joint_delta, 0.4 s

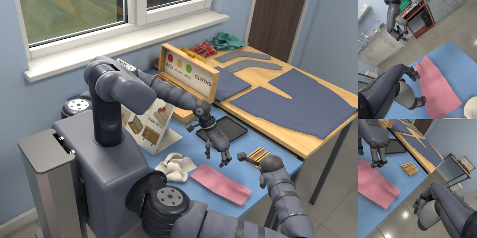R joints 80 58 -85 113 -119 58 -140, 546 -201 140, 0 0 -100, 93 36 0, 0, tips 21 44 80, 17 48 124, 6 44 74, -10 41 66, -23 38 59. L joints 87 33 -100 93 101 -43 -23, 532 29 98, -1 0 -100, -24 97 0, 49, tips 15 -15 124, 23 -79 125, 6 -80 125, -10 -40 66, -21 -39 59. Torso joints 638. Base. Camera -279 -627 1061, 54 59 -60, 77 -63 7

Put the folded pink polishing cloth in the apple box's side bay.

Ri500500500m500500500r500500500l500500500 L489456487484455527558492t500499500i500501500m500502501r500500499l501499500 B500500500
